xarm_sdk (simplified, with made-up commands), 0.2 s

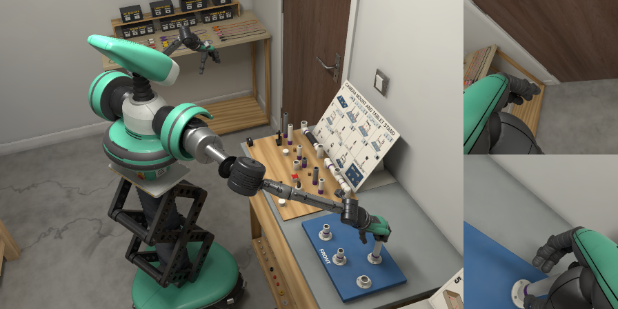R 217 -822 113, 2 -4 -100, 82 -58 4, 36, tips 15 21 124, 24 73 125, 7 72 125, -10 40 65, -21 39 59. L 532 161 307, 0 -1 -100, -100 0 0, 96, tips 15 12 123, 21 -106 124, 4 -106 125, -13 -107 122, -28 -104 102. Base. Camera -707 -1075 1298, 55 51 -66, 63 -77 -7
right.set_servo_cartesian([216.7, -822.4, 112.8, 177.9, 1.5, 54.7])
right.set_gripper_position(320)
right.move_thumb(14.5, 21.3, 123.8)
right.move_index(23.8, 72.5, 125.0)
right.move_middle(6.5, 72.3, 124.8)
right.move_ring(-10.1, 40.0, 65.1)
right.move_little(-21.2, 39.2, 59.3)
left.set_servo_cartesian([531.9, 161.3, 306.8, 179.9, -0.3, -90.0])
left.set_gripper_position(850)
left.move_thumb(15.1, 12.0, 123.1)
left.move_index(21.1, -105.7, 124.2)
left.move_middle(4.0, -106.2, 125.3)
left.move_ring(-12.5, -106.9, 121.5)
left.move_little(-28.1, -104.4, 102.2)
base.move(0.0, 0.0, 0.0)

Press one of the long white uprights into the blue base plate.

right.set_servo_cartesian([216.3, -820.4, 112.5, 179.5, 0.1, 54.7])
right.set_gripper_position(316)
right.move_thumb(14.7, 20.8, 123.8)
right.move_index(23.7, 71.7, 125.0)
right.move_middle(6.5, 72.4, 124.8)
right.move_ring(-10.2, 40.1, 67.1)
right.move_little(-21.5, 39.1, 59.4)
left.set_servo_cartesian([533.0, 156.9, 307.5, 179.9, -0.1, -90.0])
